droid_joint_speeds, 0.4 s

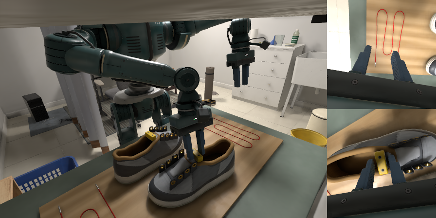R joints 87 23 -104 82 -104 69 -112, 559 -94 121, 25 -1 -97, -8 -100 -1, 29. L joints 117 56 -121 116 -89 70 -122, 446 246 225, 20 -1 -98, 0 -100 1, 40. Torso joints 492. Base. Camera 832 -354 447, -77 46 -45, 53 85 -6

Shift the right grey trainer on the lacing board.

[0.15, 0.08, 0.06, 0.19, 0.08, 0.15, 0.06, 0.64, -0.04, -0.44, 0.02, 0.09, -0.04, -0.10, 0.59, 0.63, -0.005, 0.000, 0.000, 0.000]
